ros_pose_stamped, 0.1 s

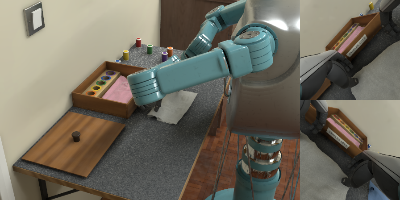R 401 -105 29, -3 0 -100, 99 -10 -3, 34, tips 15 22 125, 21 71 125, 4 71 126. L 432 73 29, -3 0 -100, -99 11 3, 34, tips 15 -22 124, 21 -71 125, 4 -72 126. Base. Camera -9 1256 845, 30 -80 -53, -93 -36 1
right_pose: {position: {x: 0.4009, y: -0.1049, z: 0.0294}, orientation: {x: -0.743, y: -0.669, z: 0.011, w: 0.010}}
right_gripper: {position: 0.0336}
right_thumb: {thumb_x: 0.0151, thumb_y: 0.0224, thumb_z: 0.1246}
right_index: {index_x: 0.0209, index_y: 0.0711, index_z: 0.1254}
right_middle: {middle_x: 0.0036, middle_y: 0.0708, middle_z: 0.1257}
left_pose: {position: {x: 0.4323, y: 0.0730, z: 0.0293}, orientation: {x: 0.668, y: -0.744, z: -0.011, w: 0.009}}
left_gripper: {position: 0.0344}
left_thumb: {thumb_x: 0.0147, thumb_y: -0.0220, thumb_z: 0.1243}
left_index: {index_x: 0.0210, index_y: -0.0713, index_z: 0.1254}
left_middle: {middle_x: 0.0041, middle_y: -0.0716, middle_z: 0.1257}
base: {forward: 0.0000, left: 0.0000, turn_left: 0.000}

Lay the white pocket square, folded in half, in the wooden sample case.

right_pose: {position: {x: 0.4009, y: -0.1049, z: 0.0254}, orientation: {x: -0.743, y: -0.669, z: 0.011, w: 0.010}}
right_gripper: {position: 0.0341}
right_thumb: {thumb_x: 0.0153, thumb_y: 0.0219, thumb_z: 0.1245}
right_index: {index_x: 0.0209, index_y: 0.0712, index_z: 0.1253}
right_middle: {middle_x: 0.0037, middle_y: 0.0709, middle_z: 0.1257}
left_pose: {position: {x: 0.4323, y: 0.0730, z: 0.0253}, orientation: {x: 0.669, y: -0.744, z: -0.011, w: 0.009}}
left_gripper: {position: 0.0346}
left_thumb: {thumb_x: 0.0149, thumb_y: -0.0219, thumb_z: 0.1243}
left_index: {index_x: 0.0209, index_y: -0.0714, index_z: 0.1253}
left_middle: {middle_x: 0.0041, middle_y: -0.0717, middle_z: 0.1257}
base: {forward: -0.0001, left: 0.0001, turn_left: 0.000}
